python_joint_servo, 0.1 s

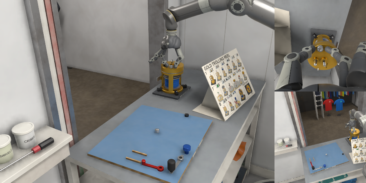R joints -8 59 -24 54 -3 84 -39, 786 -32 1006, 0 0 -100, 100 5 0, 30, tips 0 -28 176, 30 122 159, 0 26 178, -30 122 159. Torso joints 819. Base. Camera 98 1320 1522, 52 -75 -41, -83 -56 -4
arm.servo_j([-0.144, 1.021, -0.416, 0.943, -0.053, 1.470, -0.684])
arm.gripper.move(0.030)
arm.move_thumb(0.000, -0.028, 0.176)
arm.move_index(0.030, 0.122, 0.159)
arm.move_middle(0.000, 0.026, 0.178)
arm.move_ring(-0.030, 0.122, 0.159)
torso.move(0.819)
base.move(0.000, 0.000, 0.000)

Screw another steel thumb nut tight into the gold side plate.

arm.servo_j([-0.140, 1.021, -0.408, 0.942, -0.060, 1.468, -0.715])
arm.gripper.move(0.021)
arm.move_thumb(0.000, -0.025, 0.175)
arm.move_index(0.030, 0.124, 0.157)
arm.move_middle(0.000, 0.023, 0.177)
arm.move_ring(-0.030, 0.124, 0.157)
